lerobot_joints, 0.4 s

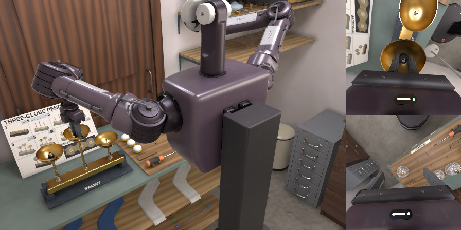R joints -23 129 23 109 -76 32 156, 424 -369 364, -7 -3 -100, 48 88 -6, 110. L joints 116 37 -132 77 -69 25 -127, 573 305 271, 0 0 -100, -97 -26 0, 22. Torso joints 855. Base. Camera -532 541 933, 72 -49 -49, -58 -82 -4
{"right_j1.pos": -23.5, "right_j2.pos": 128.9, "right_j3.pos": 22.7, "right_j4.pos": 109.1, "right_j5.pos": -75.9, "right_j6.pos": 31.8, "right_j7.pos": 156.4, "right_grip.pos": 100, "left_j1.pos": 115.8, "left_j2.pos": 37.1, "left_j3.pos": -131.6, "left_j4.pos": 77.3, "left_j5.pos": -69.4, "left_j6.pos": 25.2, "left_j7.pos": -127.5, "left_grip.pos": 20, "t1.pos": 854.8, "forward.pos": 0.0, "left.pos": 0.0, "turn_left.pos": 0.0}

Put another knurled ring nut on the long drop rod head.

{"right_j1.pos": -23.7, "right_j2.pos": 129.0, "right_j3.pos": 22.8, "right_j4.pos": 109.1, "right_j5.pos": -75.7, "right_j6.pos": 31.8, "right_j7.pos": 156.5, "right_grip.pos": 100, "left_j1.pos": 116.6, "left_j2.pos": 36.2, "left_j3.pos": -134.0, "left_j4.pos": 77.7, "left_j5.pos": -67.4, "left_j6.pos": 26.3, "left_j7.pos": -155.2, "left_grip.pos": 30, "t1.pos": 855.9, "forward.pos": 0.0, "left.pos": 0.1, "turn_left.pos": 0.0}
